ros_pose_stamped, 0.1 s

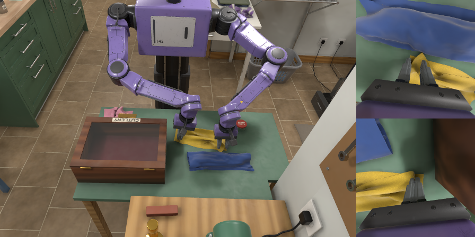R 473 48 25, 1 -17 -98, 1 -98 17, 2. L 513 244 16, 0 5 -100, 1 -100 -5, 26. Base. Camera 1200 9 931, -68 2 -73, -1 100 4
right_pose: {position: {x: 0.4729, y: 0.0481, z: 0.0252}, orientation: {x: 0.996, y: 0.006, z: 0.002, w: 0.087}}
right_gripper: {position: 0.0019}
left_pose: {position: {x: 0.5129, y: 0.2443, z: 0.0164}, orientation: {x: -1.000, y: -0.004, z: -0.001, w: 0.023}}
left_gripper: {position: 0.0260}
base: {forward: 0.0000, left: 0.0000, turn_left: 0.000}

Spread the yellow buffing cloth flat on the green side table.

right_gripper: {position: 0.0000}
left_pose: {position: {x: 0.5132, y: 0.2409, z: 0.0152}, orientation: {x: -1.000, y: -0.004, z: 0.000, w: 0.022}}
left_gripper: {position: 0.0230}
